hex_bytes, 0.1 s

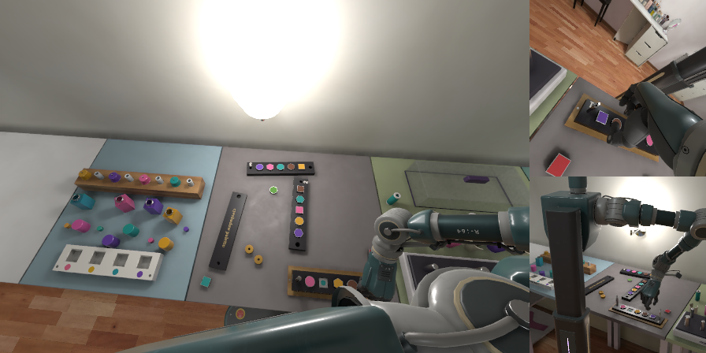R 295 682 60, -1 100 0, -16 0 -99, 21, tips 16 22 106, 17 72 107, 6 43 74, -10 40 66, -22 39 59. Base. Camera 753, 0 85 52, 100 0 0

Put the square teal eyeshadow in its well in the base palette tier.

6F783D7A47D677E8DDC7B800800800800800800800800800800800800800800800800800800
